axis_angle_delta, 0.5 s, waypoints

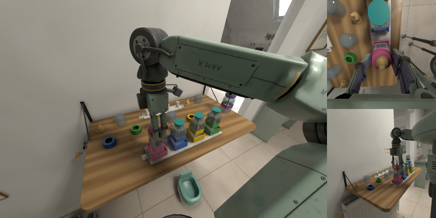R 493 127 136, 0 -1 -100, -78 -62 1, 53. Base. Camera 240 25 405, 79 24 -57, 29 -96 0

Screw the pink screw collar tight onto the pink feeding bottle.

position: 0.0 0.1 -0.1; rotation: -0.25 -0.08 -0.96 0.3; gripper: 4.7
base: 0.0 0.0 0.0
